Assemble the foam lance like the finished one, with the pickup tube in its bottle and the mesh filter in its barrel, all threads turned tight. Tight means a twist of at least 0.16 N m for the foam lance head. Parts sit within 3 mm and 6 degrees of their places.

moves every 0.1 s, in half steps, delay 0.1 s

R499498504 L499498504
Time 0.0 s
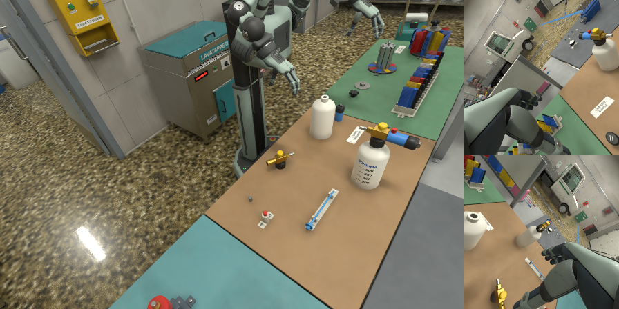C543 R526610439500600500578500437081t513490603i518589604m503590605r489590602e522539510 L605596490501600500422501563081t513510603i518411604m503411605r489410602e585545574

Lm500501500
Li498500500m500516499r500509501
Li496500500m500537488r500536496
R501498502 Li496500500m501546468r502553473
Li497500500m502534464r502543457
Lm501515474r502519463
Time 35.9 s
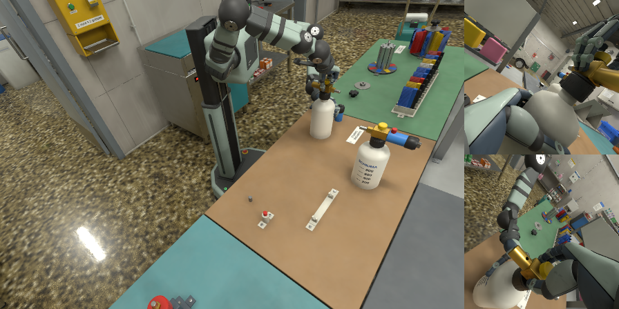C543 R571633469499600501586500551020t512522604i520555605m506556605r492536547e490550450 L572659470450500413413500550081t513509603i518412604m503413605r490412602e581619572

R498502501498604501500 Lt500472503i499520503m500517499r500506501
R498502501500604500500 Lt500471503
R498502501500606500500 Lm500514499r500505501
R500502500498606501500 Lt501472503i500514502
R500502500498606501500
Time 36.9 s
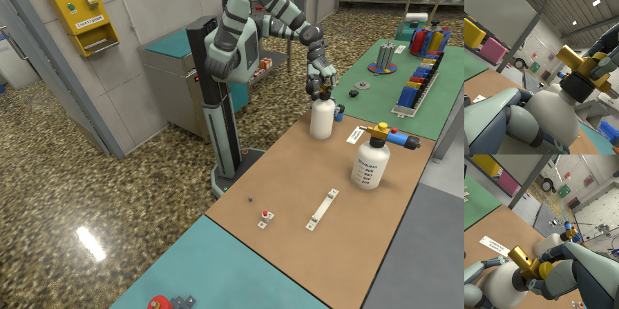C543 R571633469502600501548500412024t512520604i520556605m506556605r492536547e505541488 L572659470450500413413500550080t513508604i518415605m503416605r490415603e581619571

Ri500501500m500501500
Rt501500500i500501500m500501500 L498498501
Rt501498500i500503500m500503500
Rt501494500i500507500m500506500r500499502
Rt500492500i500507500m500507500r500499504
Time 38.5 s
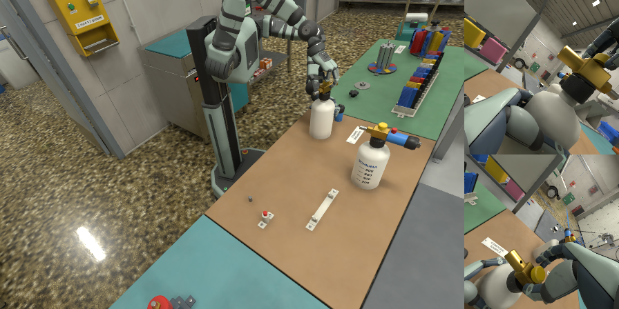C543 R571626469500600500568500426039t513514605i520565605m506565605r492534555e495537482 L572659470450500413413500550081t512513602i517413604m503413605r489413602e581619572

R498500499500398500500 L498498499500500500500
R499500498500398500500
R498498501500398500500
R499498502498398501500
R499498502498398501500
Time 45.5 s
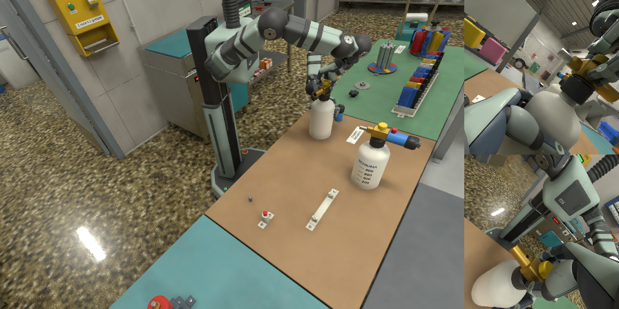C543 R570634469501600500439501579025t512520605i520558606m505558605r492533555e519565457 L572659470450500413413500550081t512514602i517413604m503413606r489413602e581619571

R499498502500552500500t500499500i499500500m500495500
R498500501500590500500t501506499i499496499m500497499
R496500499500610500500t502516496i499492498m500493497r500501498
R496500499500612500500t503525492i499488496m499489495r500500497e421466465
R498500501500612500500t504526491i498488496m499488495
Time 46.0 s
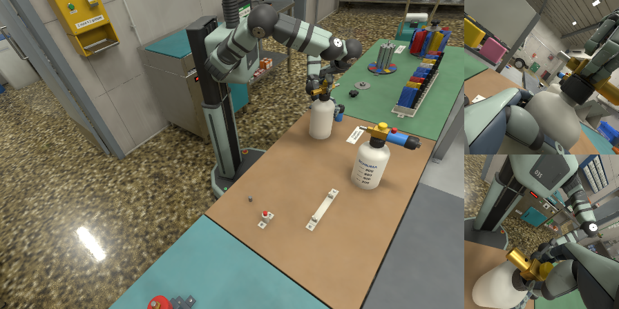C543 R570634469500600500501500600021t512521604i520554605m506556606r492534554e505558449 L572659470450500413413500550081t512514602i517413604m503413606r489413602e581619571

R499502502499612498500t504526490i498487495m499486494r500500498
R499502502498612499500t505526491i498487496r500500498
R498502501498612501500r500500498
R498502501500612500500r500500498
R497502503500612500500
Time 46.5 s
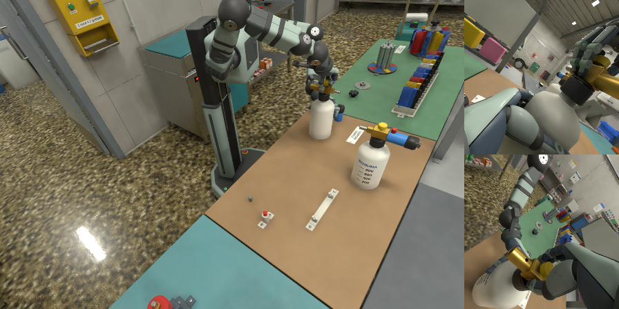C543 R570635469500600500586500551020t512522604i520554605m506556605r492534551e489548451 L571659470450500413413500550081t512514602i517413604m503413606r489413602e581619571

R497502503500612500500r500500498
R499504504498612501500 Li500512502r501506501
R499504504498612501500
R499504504500612500500r500501499e565488617
R499504504500612500500
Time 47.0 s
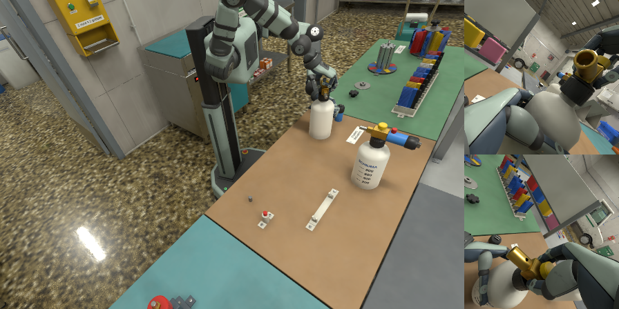C543 R570635468501600500588499452020t512522604i520554606m506556605r492534548e498540477 L571659470450500413413500550081t512514602i517413604m503414606r490413602e581619571

R499504504500602500500t503518494i499490497m499490496
R497502505500560500500t501506499i500497499m500497499r500499500
Rt500499500i500501500m500501500
R497502503501500502500
Rt500499500i499501500
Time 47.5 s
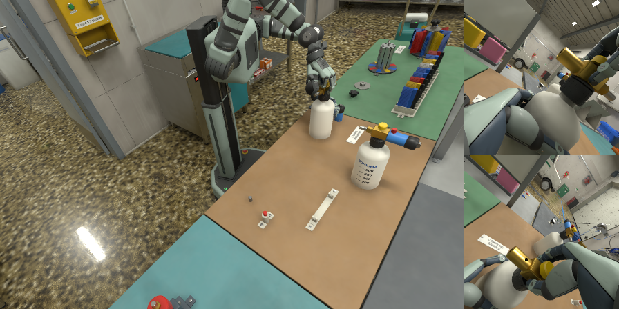C543 R570635469501600500548499412024t512520605i520556606m506558606r492534548e505542489 L572659470450500413413500550081t512514602i517413604m503414606r490413602e581619571

R499502502t500499500m500500499
Rt500497500i500503500m500503500
Rt500494500i500508500m500507500r500500503
Rt501494500i500511499m500509500r500500504
Ri500507499m500505500r500500505
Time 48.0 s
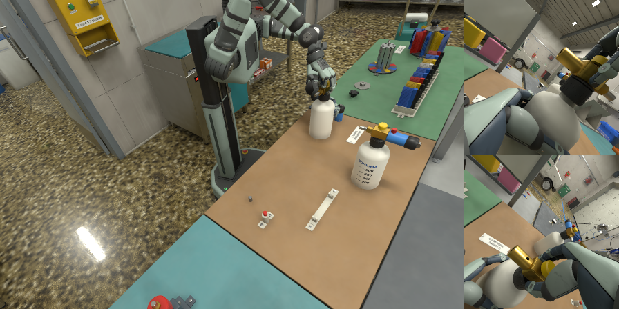C543 R570635469500600500549500413034t512516604i520562606m506563606r492534550e506542489 L572659470450500413413500550081t512514602i517413604m503414606r490413602e581619571

Ri500502500r500500504
R498490501500496500500i500499500m500499500r500500503
R498462501500484500500r500500502
R496444501500464500500
R496460501500432500500 Lt501471505
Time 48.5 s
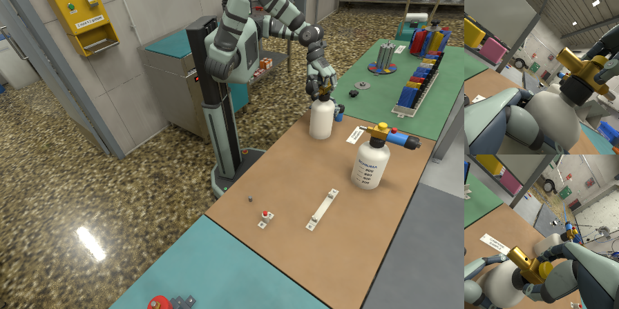C543 R571630469500600500556500417040t513513604i520565605m506566605r492533555e499539487 L572659470450500413413500550081t512514602i517413604m503413606r490413602e581619571

R496486499500408500500
R498498499500398500500
R498498501500396500500
R498498501500396500500
R499498502500396500500
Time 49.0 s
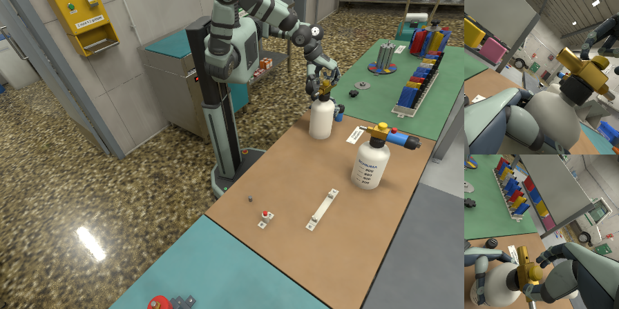C543 R570627469500600500599500488040t513513604i520565605m506565605r492533555e486541462 L572659470450500413413500550081t513513602i517413604m503413606r490413602e581619571

R499498502500394500500
R499500502500394500500
R501500502499394498500
R501498502499396498500
R499498504500396500500
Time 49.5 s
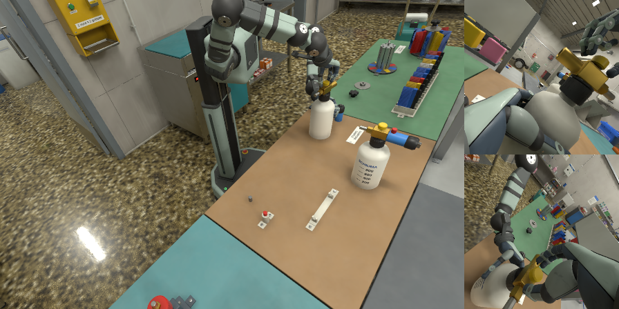C543 R570627469501600500567500574040t513513604i520565605m506565605r492533555e491551449 L572659470450500413413500550081t513514602i517413604m503413606r490413602e581619571

R497500505500396500500
R497500505500396500500
R497500505498396501500
R497500505498396501500
R497506503501404502500t500502500i500498500m500497500
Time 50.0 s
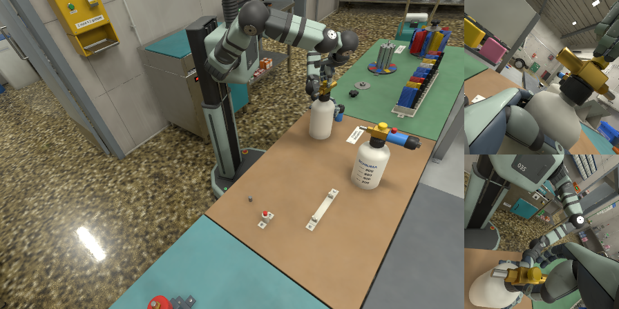C543 R570627469501600500477501597040t513513604i520565605m506565605r492533555e511560453 L572659470450500413413500550081t513514602i517413604m503413606r490413602e581619571

R497532503501432502500t500505500i500495500m500494500
R497548503500460500500
R494532502498482501500t500505500i500496500m500494500
R496510501t500504500i500496500m500494500
Rt500504500i500496500m500494500
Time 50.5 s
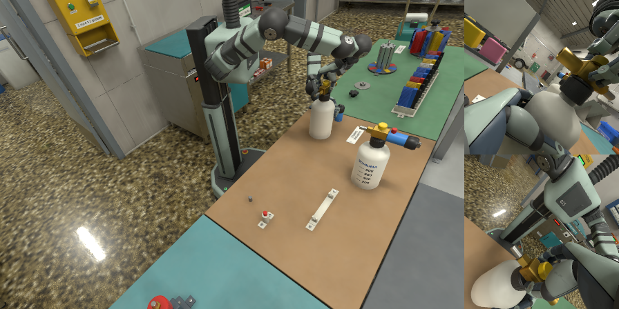C543 R570634469500600500437501577028t513518605i520560605m506558606r492533555e520565458 L572659470450500413413500550081t513514602i517413604m503413606r490413602e581619571

Rt500504500i500496500m500494500
Rt500499500i500496500m500499499 Lt499472505r500507502
R498498501500514500500i500496500
R498500501500556500500t500508498i500498499m499495498
R496500501500594500500t501519495i499495498m499490497r500501498
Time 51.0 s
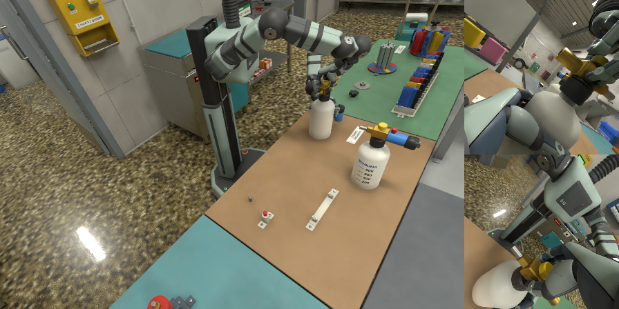C543 R570635469500600500444501583024t513518605i520555605m506555605r492533555e517564456 L572659470450500413413500550081t513514602i517413604m503413606r489413603e581619571

R496500499499610498500t503526492i499490497m499485495r500500497
R496500501499612498500t504526491i499489497m499485494e423466464 Lr500505501
R499500502500612500500m499484493r500500498
R499500502500610500500m499485493r500500498
R498502501499610498500r500500498
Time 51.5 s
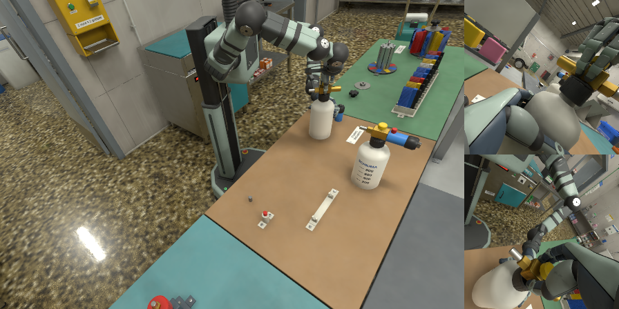C543 R570635469500600500540500592020t512521604i520554605m505555606r492534552e497554448 L571659470450500413413500550081t512514602i517413604m503413606r489413603e581619571

R498502501499612498500r500500498
R497502503500612500500
R497504503500610500500r500500498
R497504503498610501500
R497506503499612502500
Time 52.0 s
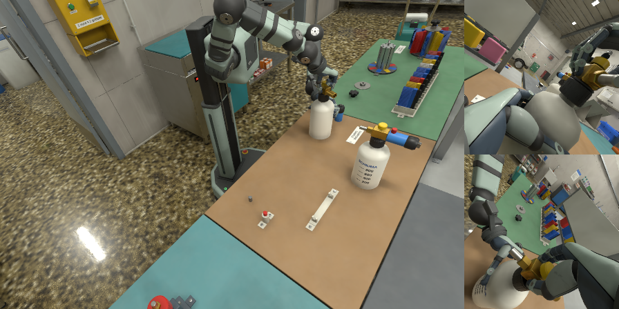C543 R570635469501600500599499514020t512522604i520554605m505555606r492534549e490544458 L571659470450500413413501550081t512514602i517413604m503414606r489413603e581619571

R497506505501612502500m499484493r500501499
R499506504500606500500
R497508505500588500500
R497508505501572502500e551512567
R497508503501564502500t507524492r500501499e547516552
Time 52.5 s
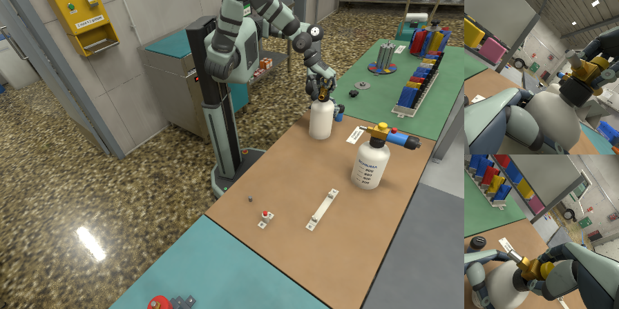C543 R570635469502600500572499431020t509522604i520553605m506556606r492535548e502540484 L571659470450500413413500550081t512514602i517414604m503414606r489413603e581619571

R497508503501562502500e547520548
R497508505501562502500t511524492i498492497m499481492e546524542 Lt501472505m500516500r501505501
R495508505501556504500
R496508507501534504500t514525491
hold
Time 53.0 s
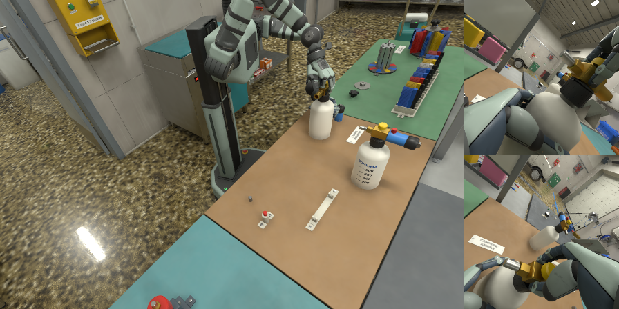C543 R570635468501600499528499404019t505522604i520552604m509557606r492536547e510544493 L572659470450500414414500550081t512514602i518415605m503415606r490414603e581619571

R498506507502502501500t516525491
Lt502472505r500504501
R498506507502496501500t518525491m495480491
R498504507501482502500
R498502507501468504500t513517495i499495498m496486494
